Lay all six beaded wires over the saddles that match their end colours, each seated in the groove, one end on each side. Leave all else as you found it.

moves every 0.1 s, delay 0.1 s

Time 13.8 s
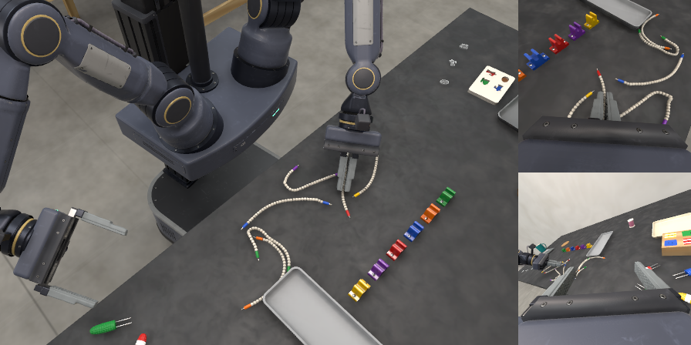C556 R437666315593527475466535413110e413597379 L542696371487573433402500520004e546597466

hold
hold
hold
L500487504500499500500
L501474508499498500500
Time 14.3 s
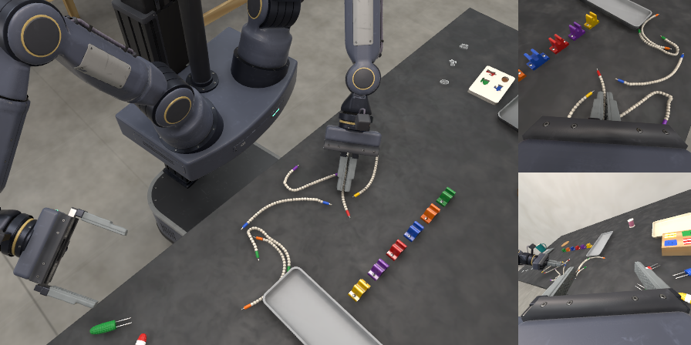C556 R437666315593527475466535413110e413597379 L542696371487573433402500520004e546597466

L501459511499497500500
L502452512499496501500
L502452508499495500500
L503458502499495500500
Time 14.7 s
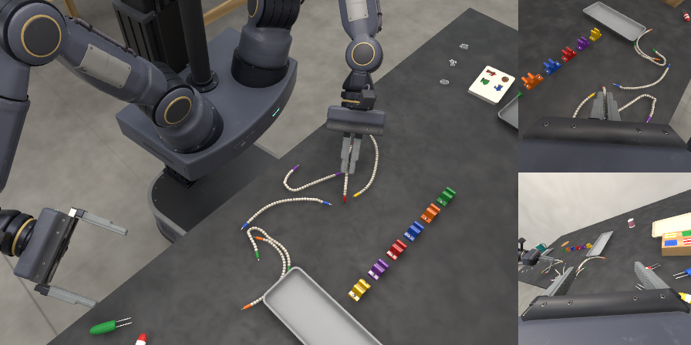C556 R437666315593527475466535413110e413597379 L542681374489572431401500516004e534589474

L504465492499492500500
L506472483499488500500
L506478472498485500500
L507483465497483500500
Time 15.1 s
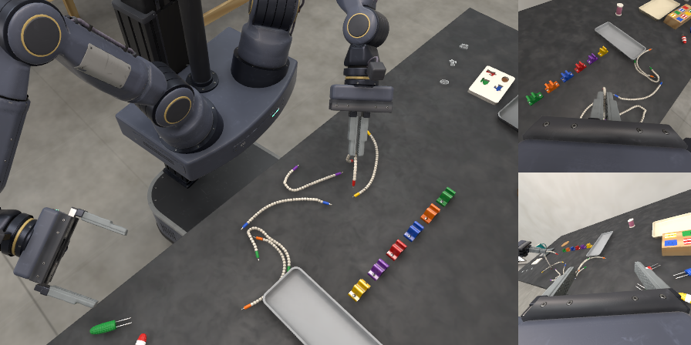C556 R437666315593527475466535413110e413597379 L544666371497571430400500504004e523585477

L509489461497482499500
L511494461498482499500
L513502464498484499500
L516511469498487500500
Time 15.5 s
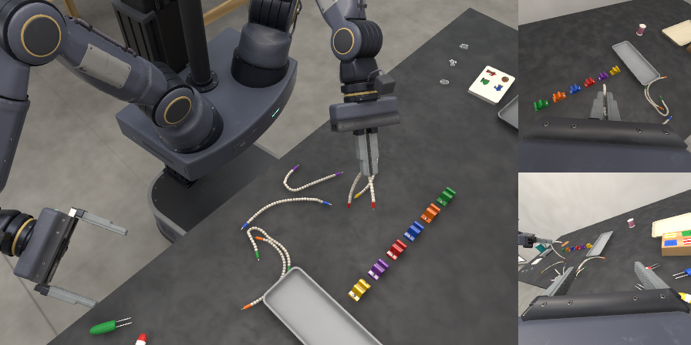C556 R437666315593527475466535413110e413596379 L547661358513569429402500482004e509588462

L521521473499489500500
L524527477499490500500e493526459
L523530480499491500500e495527462
L521527483499492499500e497526468
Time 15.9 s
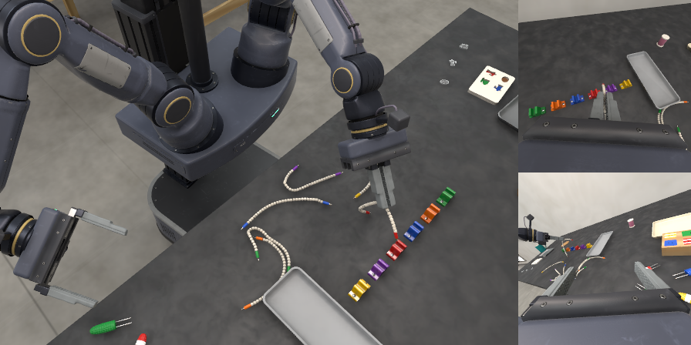C556 R437666315593527475466535413110e413596379 L555669343527568432407500463004e503598445

L518523486500494499500e499524473
L515522488500496500500e502521478
L513521489499497500500e506519481
L514521490499497500500e507519483
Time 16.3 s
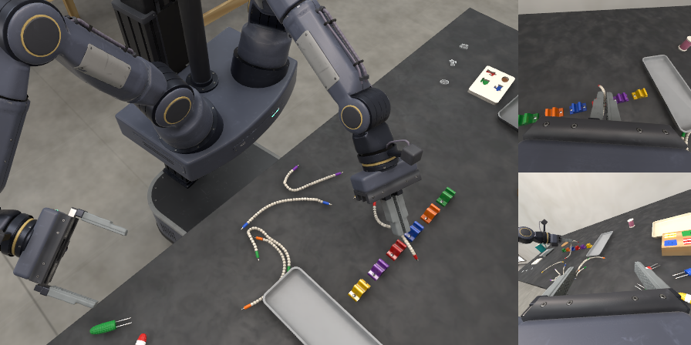C556 R437666315593527475466535413110e413596379 L562678337533568435411501455004e502607433

L513521490
L513520490500498500500
L512518490499497500500
L510515492499497500516
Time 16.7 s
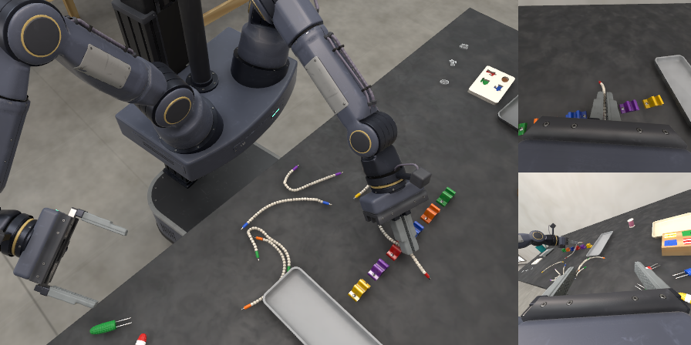C556 R437666315593527475466535413110e413596379 L569689331536568436413500451004e506615426

L506508496
hold
L500499501
hold
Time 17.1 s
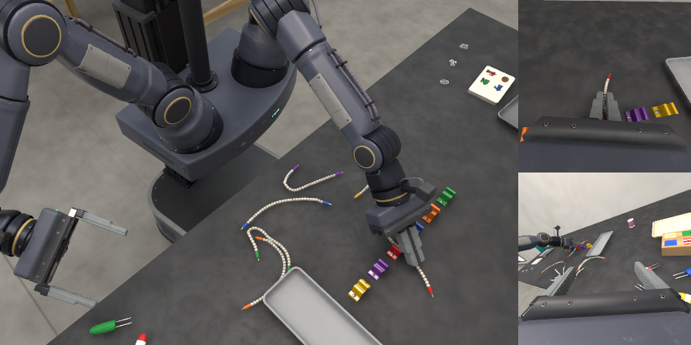C556 R437666315593527475466535413110e413596379 L571693329537568436414500449013e507620423

hold
hold
hold
hold
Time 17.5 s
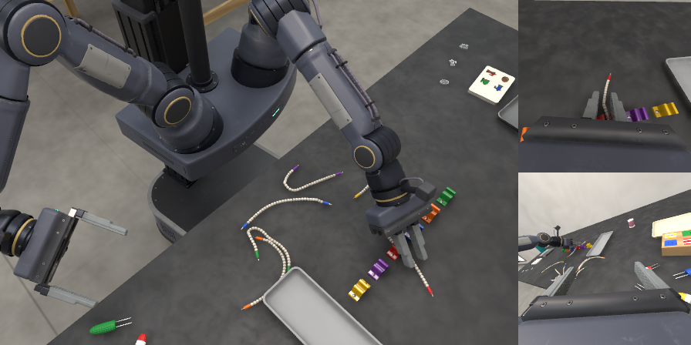C556 R437666315593527475466535413110e413596379 L572693329537567436414500449020e507620423

hold
hold
hold
hold
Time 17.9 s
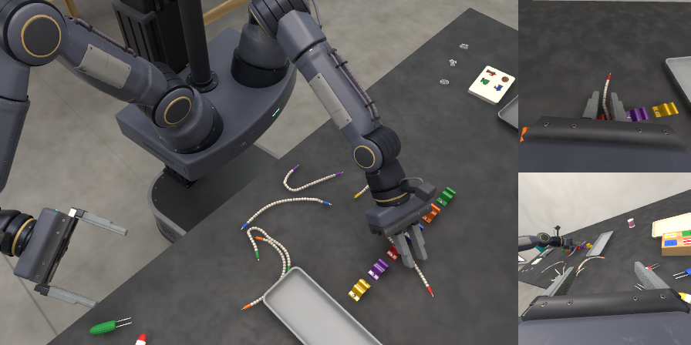C556 R437666315593527475466535413110e413596379 L571693329537567436414500449020e507620423

hold
hold
hold
hold
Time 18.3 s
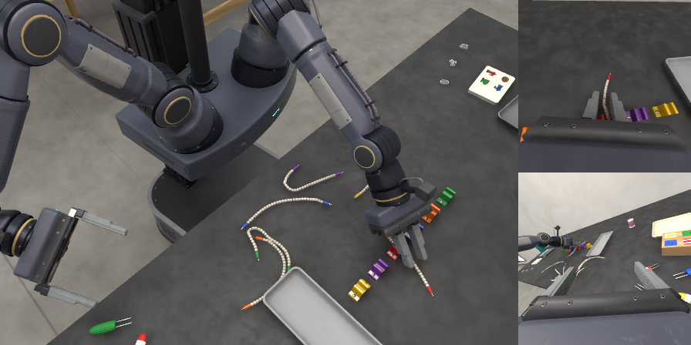C556 R437666315593527475466535413110e413596379 L571693329537567436414500449020e507620423

hold
hold
hold
hold
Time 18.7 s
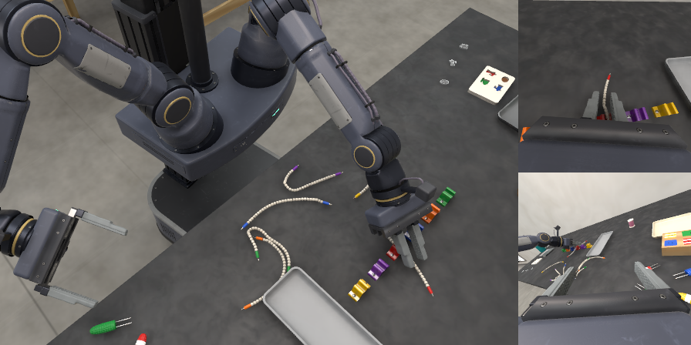C556 R437666315593527475466535413110e413596379 L571693329537567436414500449020e507620423

hold
hold
hold
R508501501498497503492 L500488501
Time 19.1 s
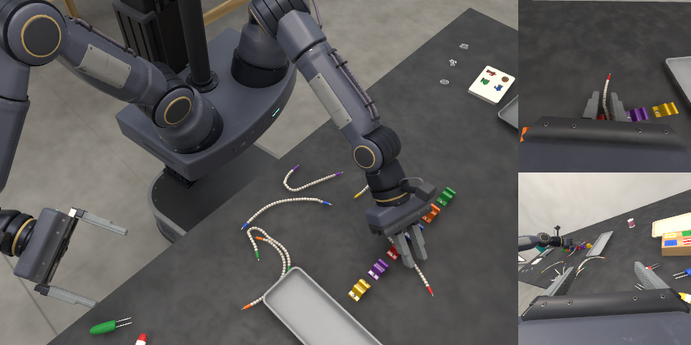C556 R437666315593527475466535413110e413596379 L571693329537567436414500449020e507620423

R518504500497494505477 L501476503e490495503
R528506499495491508500 L506466512500500499500e494486510
R534508498494488511461 L513466523
R539508498493487512500 L521473535
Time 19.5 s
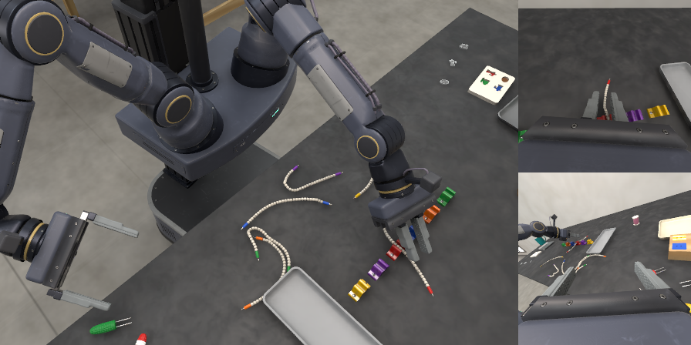C556 R444668314593533481471529409110e414596379 L572685330538567436414500449020e505617425

R539508498493487513460 L526482544
R537509498493487513472 L527489547499500500500
R536509498493486513471 L528490549499499500503
R534510498494487512500 L528490548
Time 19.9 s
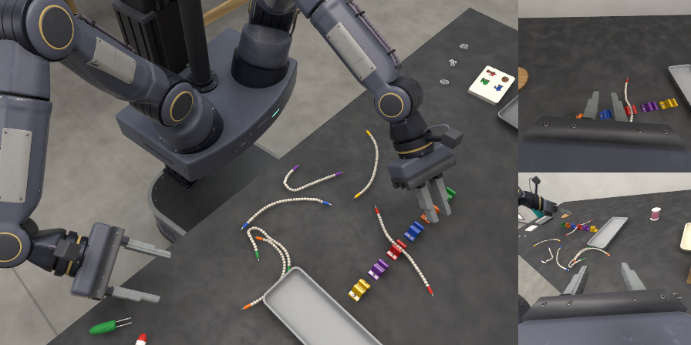C556 R460672313588548494485516402055e418595378 L582677346538567436414500449020e513604438

R533510498493487512485 L528490548500500499500
R531511498493487512500 L527490547
R532512498494487512500 L527490548499500500500
R536516497495490510500 L528490548
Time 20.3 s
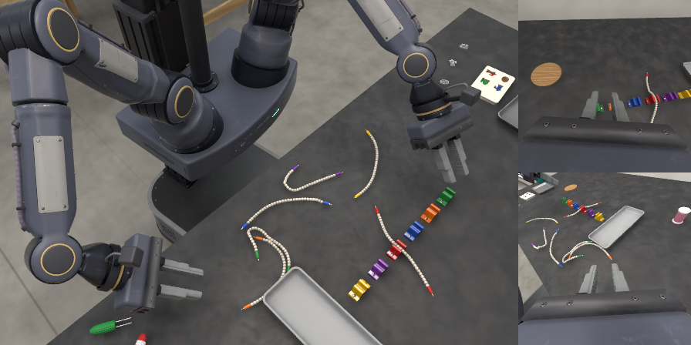C556 R472676311579561504500507400026e420597373 L593673363539566436414501449023e525595453

R539519497495492508500 L528490548
R532517497496494506500 L527490547500500500500
R523514498497495505500 L528489548
R510507500 L527490547
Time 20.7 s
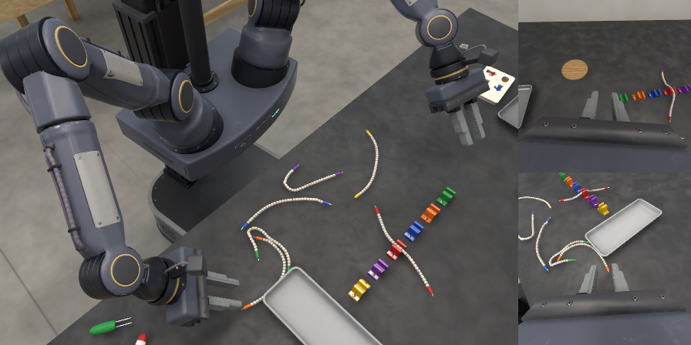C556 R489684309568572511516501401026e423601365 L606669385539565435414500449023e534590470

L527491547499499499503
L527491547
L525491543
L519492533
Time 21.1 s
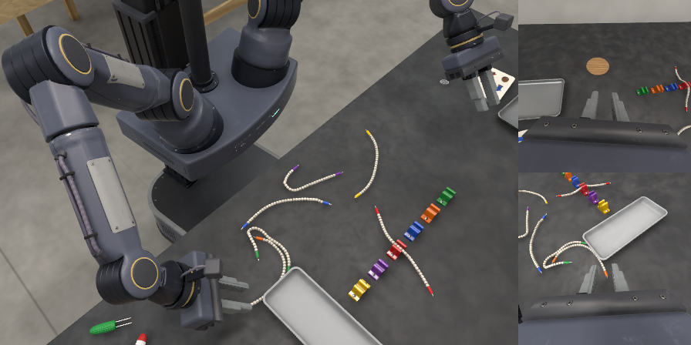C556 R492686309567574512518500402026e424602363 L616666402540565435415500448023e538589482

L513495523
L506497512
hold
hold
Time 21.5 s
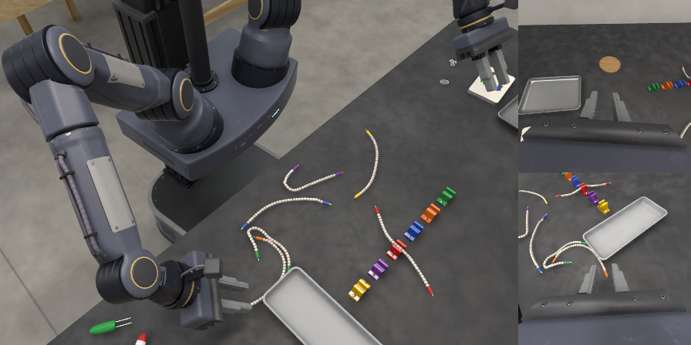C556 R492686309567574512517500402026e424602364 L624663414540564435415500448026e539589487

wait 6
R499498502
hold
L500499502
hold
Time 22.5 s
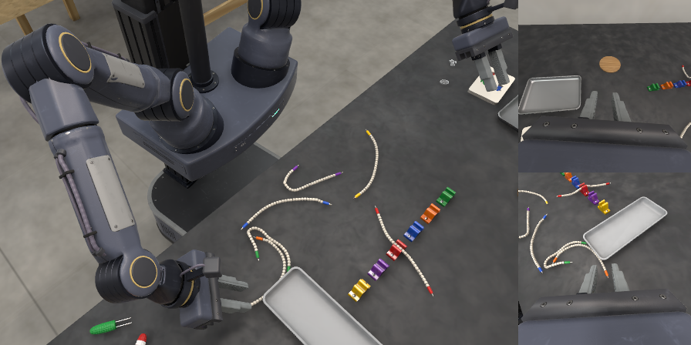C556 R491686309567574512517500402026e424602364 L623663414540565435415500448026e539589487

hold
R503507501500500500492
R506514502
R507518503e498509489
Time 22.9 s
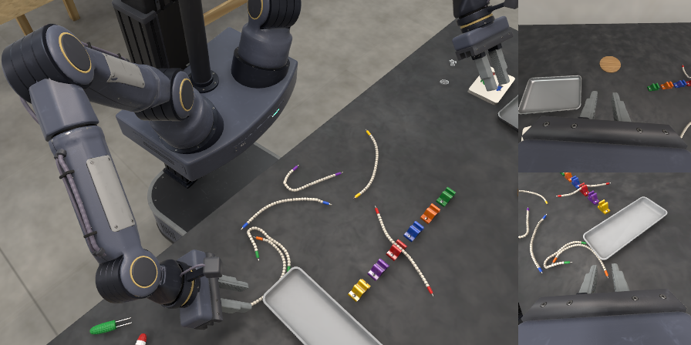C556 R492687309567574512517500402026e424602363 L624663414540565435415500448026e539589487

R505518503
R503516502
R502512501
R500506501
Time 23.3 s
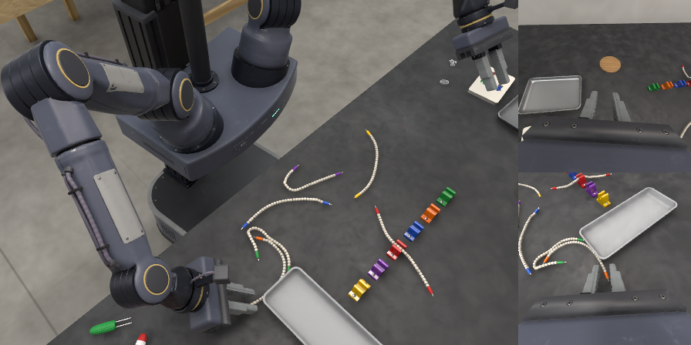C556 R494694310567574512517500402018e424606359 L624663414540565435415500448026e540589487

hold
hold
R499500501500500500482
hold
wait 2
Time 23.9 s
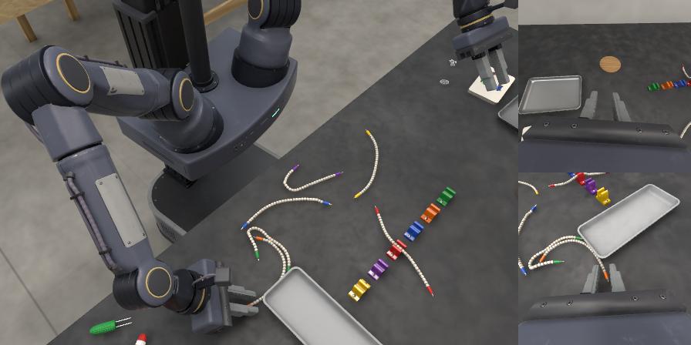C556 R494696310567573511517500402018e424606358 L624663414540565435415500448026e540589487

hold
hold
hold
hold
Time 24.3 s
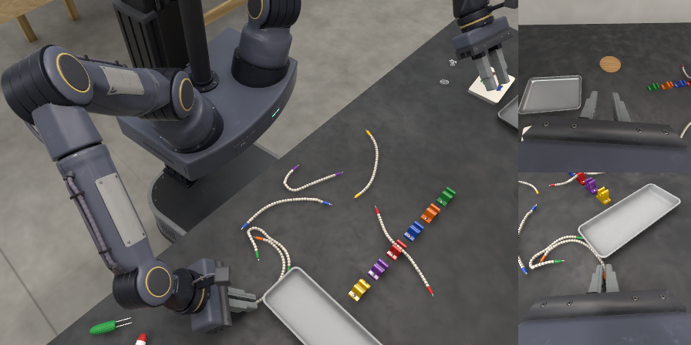C556 R494696310567574512517500402005e424606358 L624663414540565435415500448026e540589487

R500487500500501500500
R500473500500502499500
R499457501500503499500
R498448501500503499500
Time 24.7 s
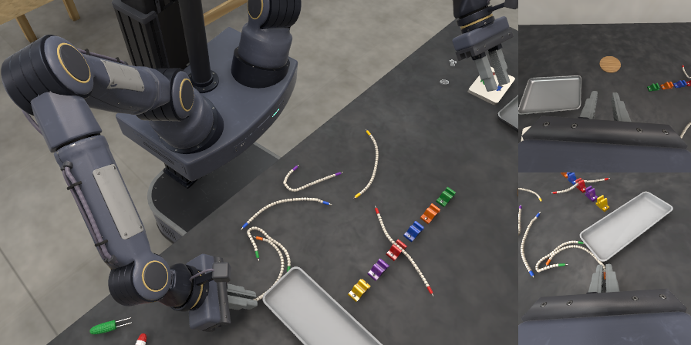C556 R494689310567573511516500401005e424604361 L624663414540565435415500448026e540589487

R498442501500504499500
R499442501500504498500
R501445502500504498500
R505450503500503499500
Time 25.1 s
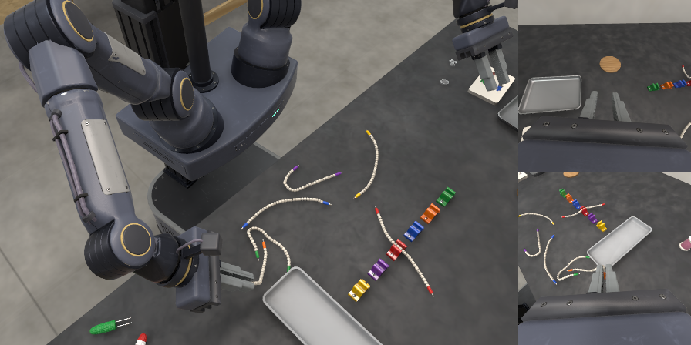C556 R494666310569572506510499400005e425596372 L624663414540565435415500448026e540589487

R512459506500503499500
R519464509500504499500
R528470513500505499500
R535475516500505499500
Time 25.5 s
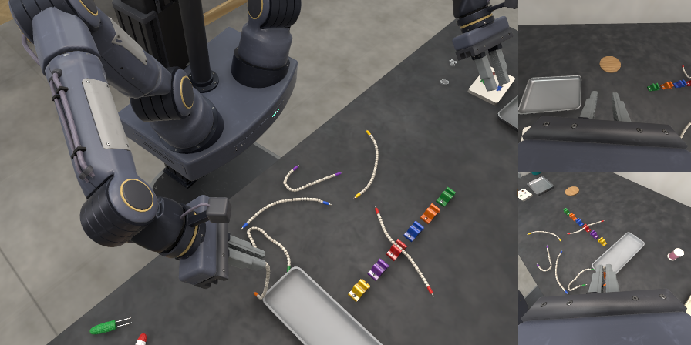C556 R500649312570571503504500400005e427591380 L624663414540565435415500448026e540589487

R541481519500506499500
R546482521500506499500
R550483523500506499500
R552485524500506499500
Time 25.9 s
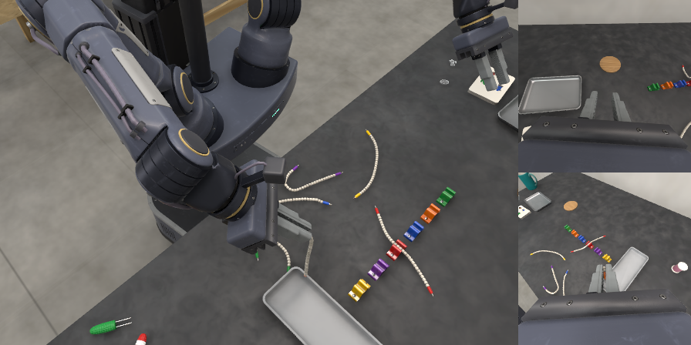C556 R517641320571571497496500400005e428590383 L624663414540565435415500448026e540589487

R552488524500506499500
R552490524500506499500
R552493524499506498500e517506482
R552495524499505498500
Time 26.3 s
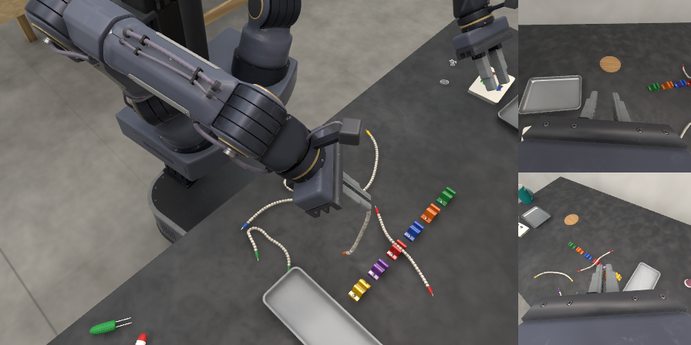C556 R539637329570570491488500401005e432591379 L624663414540565435415500448026e539589487

R552497524500505498500
R551499523500505498500
R547500522500504498500
R539500518500504499500e535498508
